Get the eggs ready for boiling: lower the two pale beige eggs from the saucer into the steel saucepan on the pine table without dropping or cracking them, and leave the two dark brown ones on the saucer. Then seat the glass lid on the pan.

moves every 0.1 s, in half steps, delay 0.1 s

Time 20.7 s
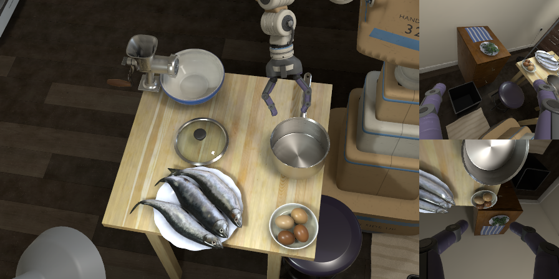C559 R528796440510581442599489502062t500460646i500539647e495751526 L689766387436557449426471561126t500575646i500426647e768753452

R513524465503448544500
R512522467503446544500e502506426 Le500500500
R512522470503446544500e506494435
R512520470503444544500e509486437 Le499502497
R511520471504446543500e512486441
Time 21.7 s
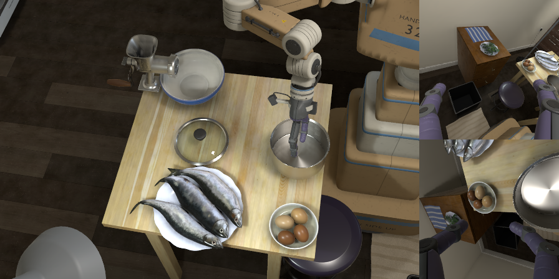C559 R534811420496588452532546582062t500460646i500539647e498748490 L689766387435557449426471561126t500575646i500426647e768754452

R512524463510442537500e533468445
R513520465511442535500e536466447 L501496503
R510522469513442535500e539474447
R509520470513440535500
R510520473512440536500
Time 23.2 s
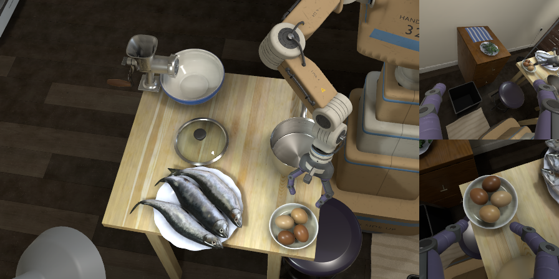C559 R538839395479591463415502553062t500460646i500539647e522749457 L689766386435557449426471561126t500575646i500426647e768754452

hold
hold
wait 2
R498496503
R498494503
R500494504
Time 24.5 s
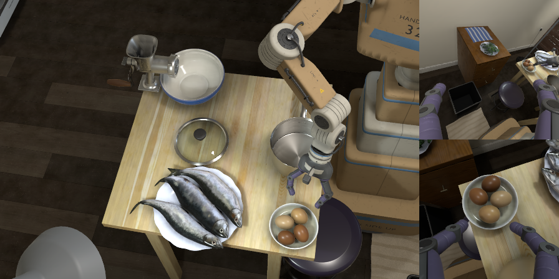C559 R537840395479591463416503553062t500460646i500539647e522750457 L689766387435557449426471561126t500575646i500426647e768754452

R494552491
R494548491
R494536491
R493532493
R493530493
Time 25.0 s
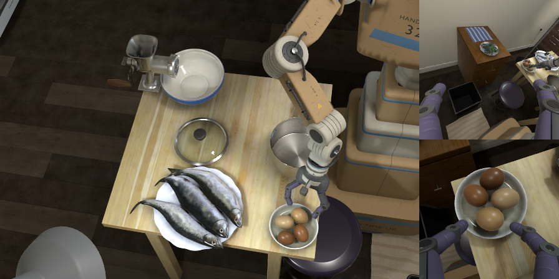C559 R536853392479591463416502554062t500460646i500539647e524758455 L689766386435557449426471561126t500575646i500426647e768754452

R494524491
R494518494
R497510498
hold
hold
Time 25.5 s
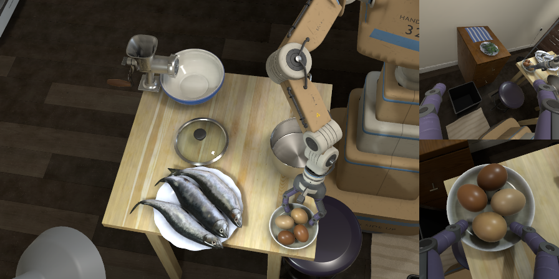C559 R535859390479591463416502554062t500460646i500539647e526763454 L689766386435557449426471561126t500575646i500426647e769754452

hold
Rt500505500i500495500
hold
Rt500505500i500495500
Rt500505500i500495500
Rt500505500i500495500
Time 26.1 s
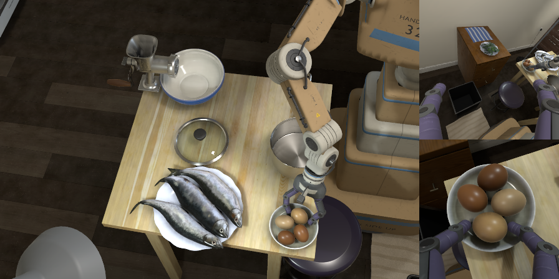C559 R535859390479591463416503553053t500465646i500535647e526763454 L689766386435557449426471561126t500575646i500426647e769754452

Rt500502500i500499500
Rt500503499i500495499
Rt500506499i500489498
R499490502t500507499
R499474502t500507499i500489498
R500456504t500508498
R498446511
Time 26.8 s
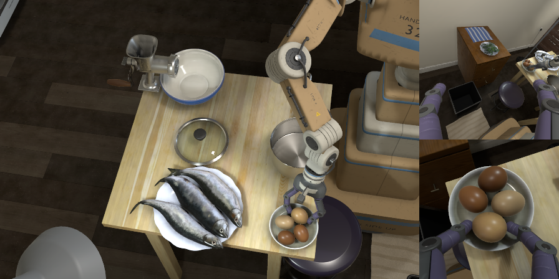C559 R535857390479591463415503553048t500468646i500532647e526761454 L689766386435557449426471561126t500575646i500426647e769754452

R498430518502502501500
R499418528
R500414545502504501500
R499424565
R497446583502504501500
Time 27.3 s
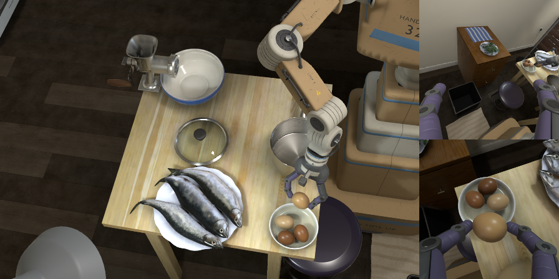C559 R535838396478591463416502555047t500468646i500532647e520749459 L689766386435557450426470561126t500575646i500426647e769754452

R496472599502506501500
R496492607503506502500e475488529
R497502609503504502500e482482524
R497508602502504501500e487482520
R497510586502504501500e492490512
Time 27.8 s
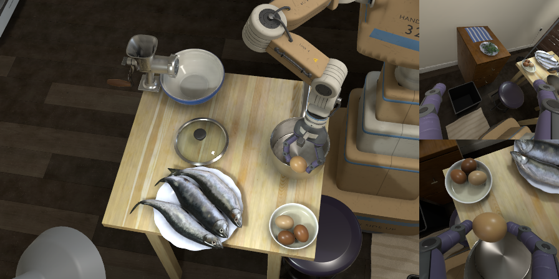C559 R535832421476590464418501557047t500468646i500532647e511743469 L689766387435557450426470561126t500575646i500426647e768754452

R499508565e493502507
R498504548e498504503
R498502529503502499500
hold
hold
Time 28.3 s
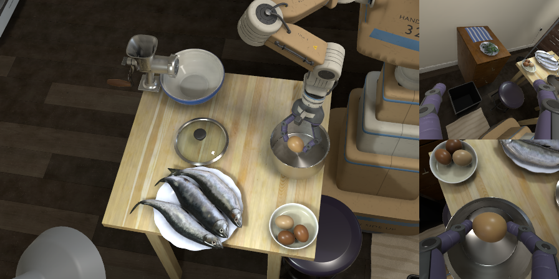C559 R534834437475590465419500559047t500468646i500532647e509742471 L689766387435557450426471561126t500575646i500426647e768754452

R501498503
hold
hold
hold
R496512500
R493530496
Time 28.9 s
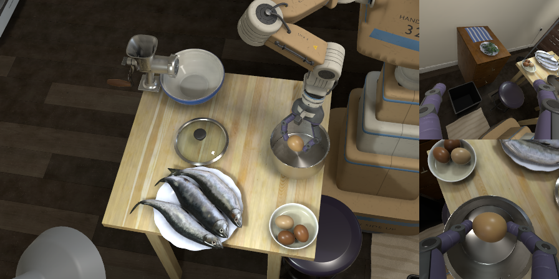C559 R534834437475591466420500559047t500468646i500532647e509742471 L689766387435557449426471561126t500575646i500426647e768754452

R490550494
R488562490
R489570491
R492566495
R497554498e495550508
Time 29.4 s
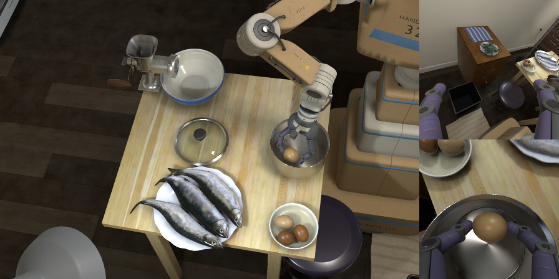C559 R532850434474591467420499560047t500468646i500532647e508753471 L689766386435557449426471561126t500575646i500426647e768754452

R498538499e496540510
R499526502
R499516502
R499510502
R501510503
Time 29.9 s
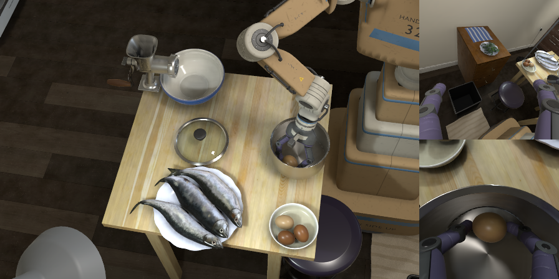C559 R531859433475591466420500560047t500468646i500532647e508762472 L689766387435557449426471561126t500575646i500426647e768754452

hold
hold
hold
R499500502t500505499i500491498
R499502502t500502500i500497500
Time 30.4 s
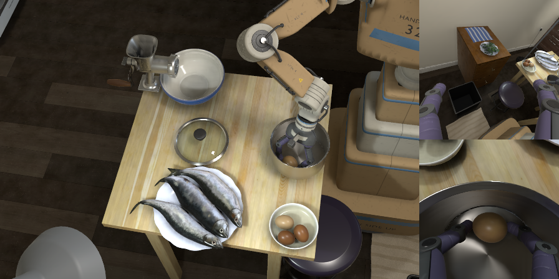C559 R531860434475591466420500559047t500468646i500532647e508763472 L689766387435557449426471561126t500575646i500426647e768754452

Rt500499500i500501500
R501498503t500497500i500503500
R502494501t500495500i500504500
R500490500
R501482503
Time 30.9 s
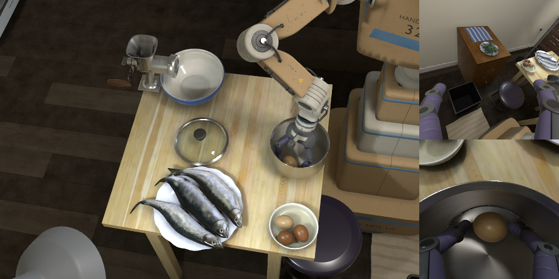C559 R531860433475591466420500559055t500464646i500536647e508763472 L689766386435557449426471561126t500575646i500426647e768754452

R501470506
R503452507t500499500
R505436508
R505422510501494503500
R505416510502484504500
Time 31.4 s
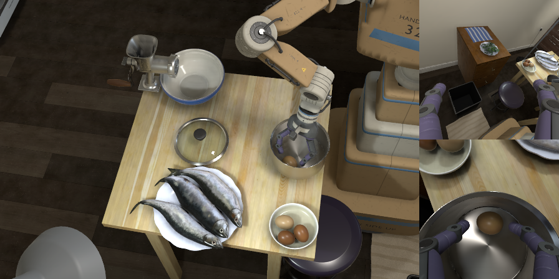C559 R532848435475591465419500559058t500462646i500537647e507757473 L689766387435557449426471561126t500575646i500426647e768754452

R502424504503476507500e495446511
R500438496502470508500e495450516
R497458479504466509500
R492476464505464508500
R488488452505464508500
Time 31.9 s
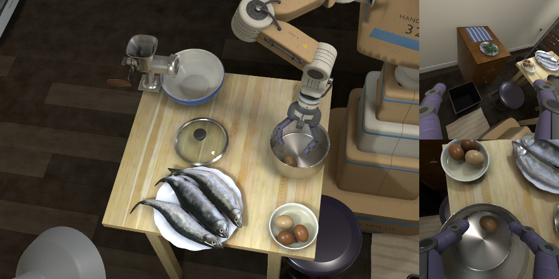C559 R533833432479590462407493536058t500462646i500537647e505745477 L689766387435557449426471561126t500575646i500426647e768754452

R486494448503466507500
R486498448503464507500
R486498448500464507500
R487502449500466507500
R487506449500464507500
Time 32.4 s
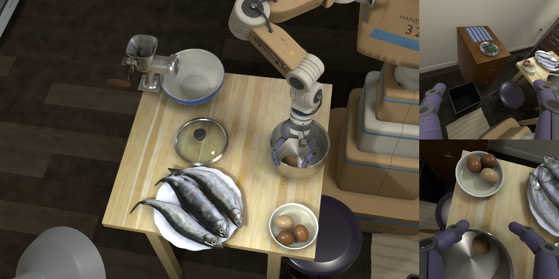C559 R529832418486590459401486504058t500462646i500537647e503746480 L689766387435557449426471561126t500575646i500426647e768754452

R487508449500464507500
R487512449502464508500
R488518448502464508500
R488522448501466506500e518506471
R491522454501472506500e524498466
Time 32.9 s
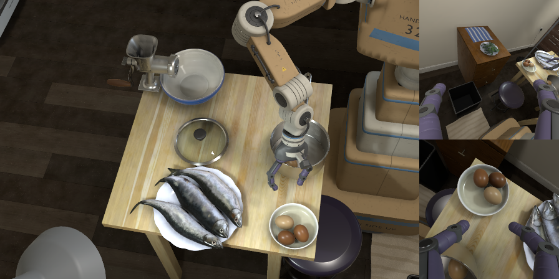C559 R526836403493590458406480472058t500462646i500537647e505749476 L689766387435557449426471561126t500575646i500426647e768754452

R494522461500476504500e534480458
R495516471500482504500e536476459
R494508480498488503500e528480471
hold
R497500501500500500500
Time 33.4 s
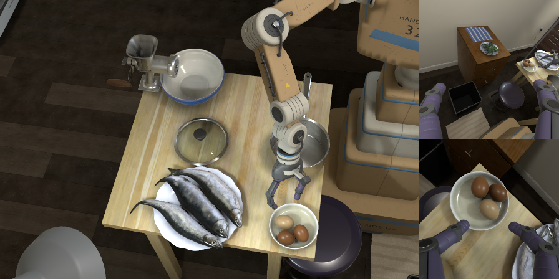C559 R524841394497591458413477456058t500462646i500537647e512745467 L689766386435557449426471561126t500575646i500426647e768754452

hold
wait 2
R501496503
R501504498502498501500t500502500i500496500
R499516490503494502500t500506500i500491499e522504476
R498530485508492503500t500502500i500497500e540506459
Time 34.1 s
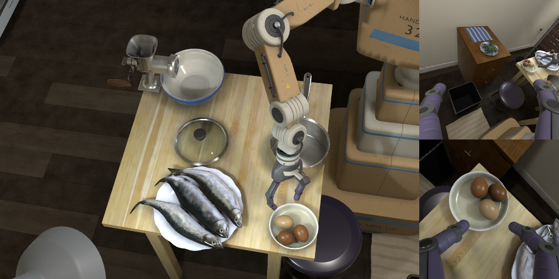C559 R524842394497591458413477456058t500463646i500537647e513745466 L689766387435557449426471561126t500575646i500426647e768754452

R498538480512490503500t500499500i500502500e553514451
R500538478512490503500
R502534482510492504500
R503532488
R501530491
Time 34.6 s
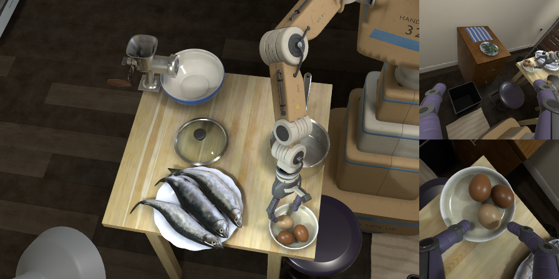C559 R524852389498595467418480447055t500464646i500535647e524749456 L689766386435557449426471561126t500575646i500426647e768754452

R500526493
R500522493
R500516496
R500506500
hold
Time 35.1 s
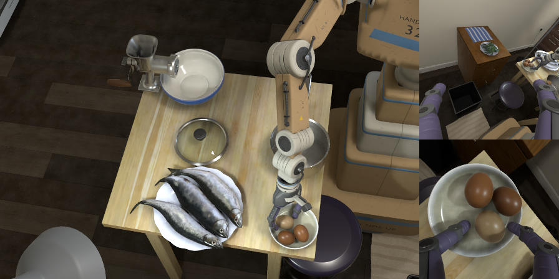C559 R524859386498595468418480446055t500464646i500535647e528756453 L689766386435557449426471561126t500575646i500426647e768754452

hold
hold
Rt500505500i500495500
hold
Rt500505500i500495500
Rt500505500i500495500
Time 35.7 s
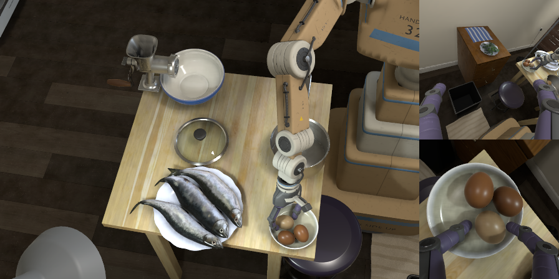C559 R524860386498595467418479446048t500467646i500532647e527757453 L689766386435557449426471561126t500575646i500426647e768754452

Rt500505500i500495500
Rt500505500i500495500
Rt500501500i500498500
Rt500504499i500493498
R499496502t500506498i500489497
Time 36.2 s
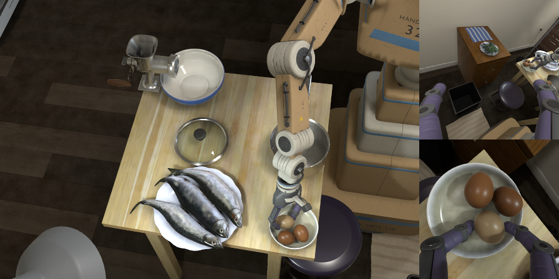C559 R524860386498595467418479446040t500472646i500529647e527757453 L689766387435557449426471561126t500575646i500426647e768754452

R499482502
R498464503t500507498
R496446510500502500500
R499434516498508499500
R503420525499518497500i500490498
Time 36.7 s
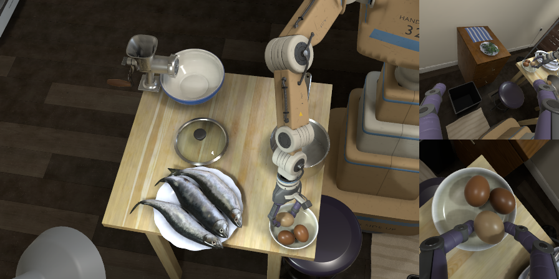C559 R524853387497594467418479447038t500473646i500527646e526751454 L689766386435557449426471561126t500575646i500426647e768754452

R510412537499528494500e466446535
R513420551499534494500e455466545
R514436564499538494500e454482546
R518462576499538494500e458498544
R520482584498538496500e464506538
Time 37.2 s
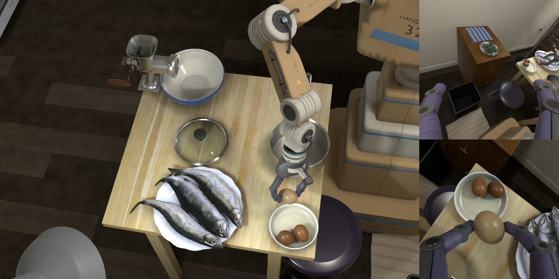C559 R526834397492594466406482470038t500473646i500527646e515739465 L689766387435557450426470561126t500575646i500426647e769754452

R522492592498538496500e472504532
R522496595499538494500e482496524
R524500596499538494500
R524502600499540494500
R524504600499540494500
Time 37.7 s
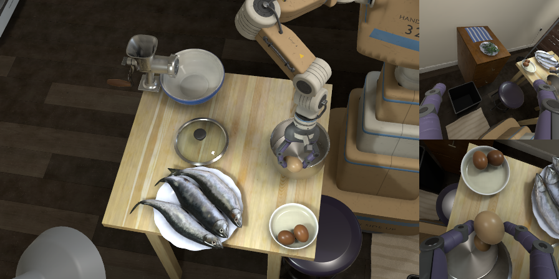C559 R532831421485593467401485504038t500473646i500527646e508739474 L689766387435557450426471561126t500575646i500426647e768754452

R524508603499538494500
R522508595498532496500
R520510579499524497500e534472465
R515508547502514497500e552442462
R505502522503508499500e554430471
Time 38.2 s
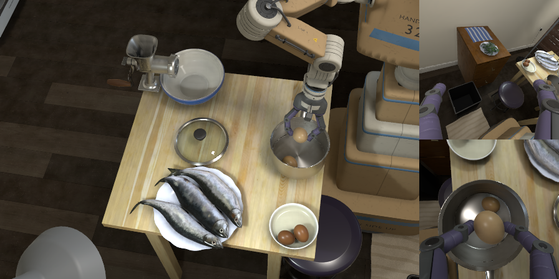C559 R538833445480593469406490533038t500473646i500527646e511737471 L689766387435557449426471561126t500575646i500426647e768754452

R497498508e539452484
hold
hold
hold
R501512503e490522496
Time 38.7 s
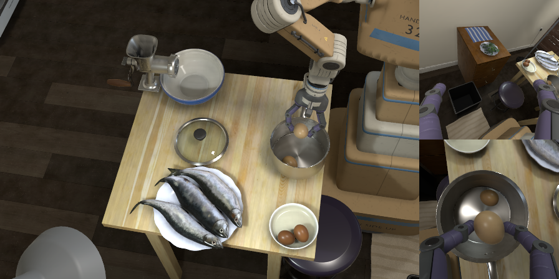C559 R539834447479593471407490536038t500473646i500527646e518727467 L689766387435557449426471561126t500575646i500426647e768754452

R502530501e484548492
R499550502498502499500e480572490
R497564501498504499500e475590494
R497568498e476592501
R497566498e476588511
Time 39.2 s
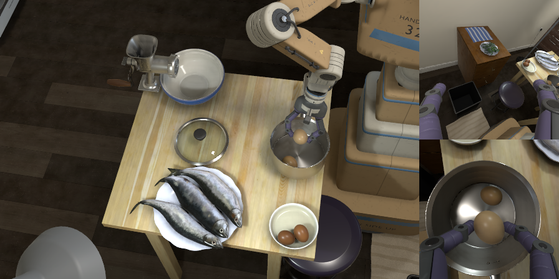C559 R539844447479593471408491538038t500473646i500527646e515741465 L689766386435557449426471561126t500575646i500426647e768754452

R497552501e478574519
R497538501e483556520
R499524502e486536515
R499514502e491526513
R501510503e492522512
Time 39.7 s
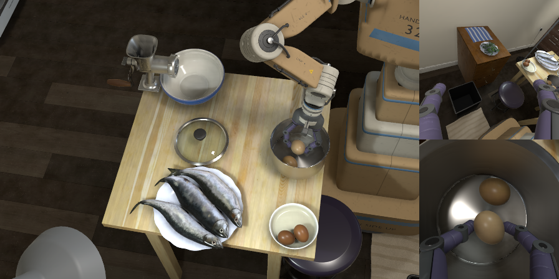C559 R538857446479593471408491538038t500473646i500527646e510758469 L689766387435557449426471561126t500575646i500426647e768754452

R501508503e495516508
R501504503e497510505
hold
hold
hold
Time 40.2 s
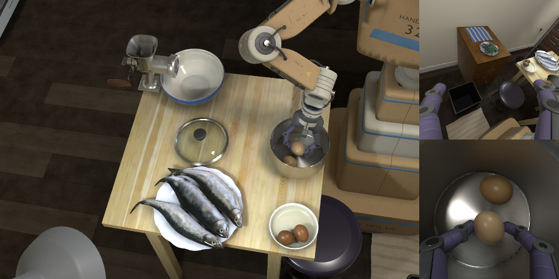C559 R538860446479593471408491538038t500473646i500527646e509762470 L689766387435557449426471561126t500575646i500426647e768754452

R501500503t500505499i500492498
R499502502t500502500i500497500e497508505
R499500502t500499500i500501500e497506505
R499496502t500497500i500503500e499500502
R502492501t500495500i500505500e498498499
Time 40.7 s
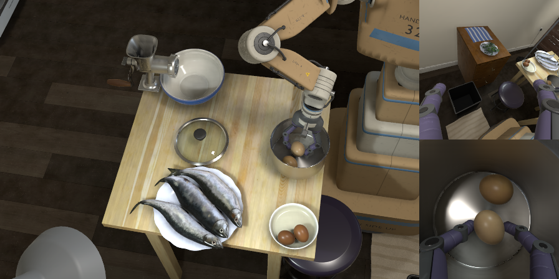C559 R538860446479593471408491538040t500472646i500528647e509763471 L689766387435557449426471561126t500575646i500426647e768754452

R501490503t500492500i500508500
R499484502t500494500i500506500
R499476502
R499460502
R499440502500502500500
